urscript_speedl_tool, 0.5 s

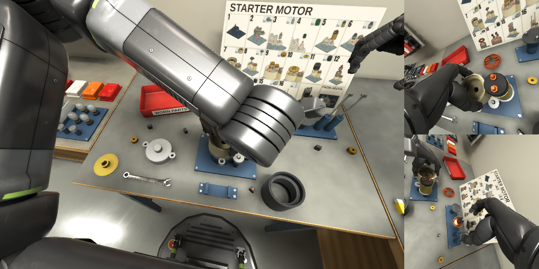R 335 204 267, 0 100 0, -71 0 70, 62, tips 15 8 124, 23 85 125, 6 86 125, -10 40 66, -21 39 59. L 48 343 213, 2 100 1, 30 0 -96, 76, tips 15 -3 125, 23 -97 127, 6 -91 125, -10 -43 56, -22 -42 51. Base. Camera 1268, -2 84 54, 100 3 0

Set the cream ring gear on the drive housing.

speedl(in_tool([0.000, 0.000, 0.000, 0.00, 0.00, 0.00]), a=5) # right
rq_move(89) # right
set_thumb([0.000, 0.000, 0.000]) # right
set_index([0.000, 0.000, 0.000]) # right
set_middle([0.000, 0.000, 0.000]) # right
set_ring([0.000, 0.000, 0.000]) # right
set_little([0.000, 0.000, 0.000]) # right
speedl(in_tool([0.000, 0.000, 0.001, 0.00, 0.00, 0.00]), a=5) # left
rq_move(5) # left
set_thumb([-0.001, 0.060, 0.001]) # left
set_index([0.001, -0.023, -0.005]) # left
set_middle([-0.001, -0.044, 0.004]) # left
set_ring([0.000, 0.002, 0.008]) # left
set_little([-0.001, 0.000, 0.005]) # left
set_base([0.000, 0.000, 0.000])
